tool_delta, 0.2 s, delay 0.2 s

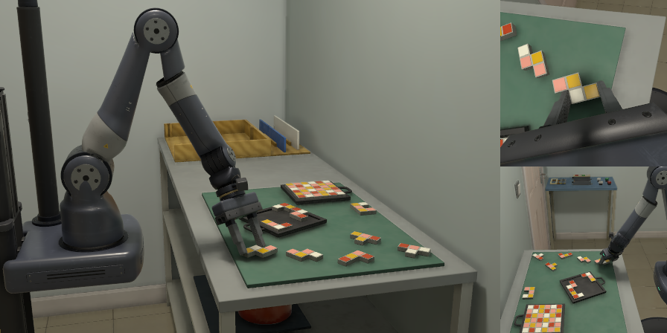R 0 552 1292, 35 85 -39, -74 0 -67, 48. Base. Camera 588, 0 27 96, 100 1 0

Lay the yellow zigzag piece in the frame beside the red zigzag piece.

R510483467515506491491 B500500500
